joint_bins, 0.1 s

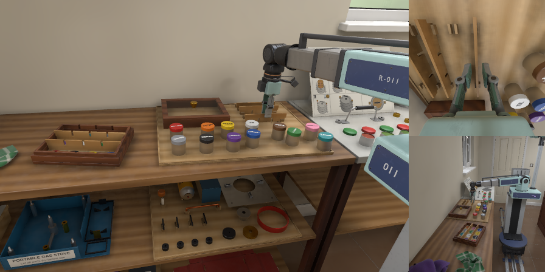R joints 81 84 75 102 0 -84 -78, 144 -626 51, 0 0 -100, 6 100 0, 22. Torso joints 675. Base. Camera 641 278 487, -23 -84 -49, -97 24 4

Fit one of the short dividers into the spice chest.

128 128 128 128 128 128 128 58 128 128 128 128
